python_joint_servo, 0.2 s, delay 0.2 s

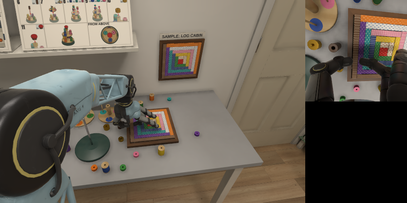R joints -24 9 -17 112 1 48 74, 646 80 44, 20 0 -98, 37 -93 8, 16, tips 0 -21 158, 30 117 164, 0 18 160, -30 120 160. Torso joints 141. Camera 92 -165 679, 75 19 -63, 25 -97 1
arm.servo_j([-0.413, 0.165, -0.290, 1.957, 0.024, 0.832, 1.299])
arm.gripper.move(0.016)
arm.move_thumb(0.000, -0.021, 0.158)
arm.move_index(0.030, 0.117, 0.164)
arm.move_middle(0.000, 0.018, 0.160)
arm.move_ring(-0.030, 0.120, 0.160)
torso.move(0.141)

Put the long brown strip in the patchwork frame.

arm.servo_j([-0.414, 0.157, -0.290, 1.943, 0.021, 0.855, 1.301])
arm.move_index(0.030, 0.120, 0.161)
arm.move_ring(-0.030, 0.123, 0.158)
